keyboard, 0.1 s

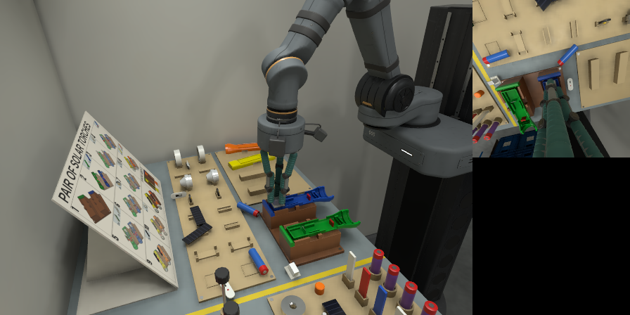R 73 443 609, -4 100 -1, -73 -2 69, 15. Base. Camera 1324, -3 48 88, 100 6 0

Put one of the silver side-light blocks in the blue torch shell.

> f2 l1 x5
